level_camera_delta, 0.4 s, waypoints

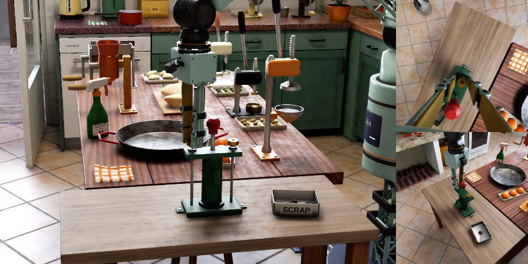R -6 578 1721, 0 100 0, -45 0 89, 42. Camera 1562, 0 31 95, 100 -1 0

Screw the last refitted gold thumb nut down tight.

R500500500500442500470
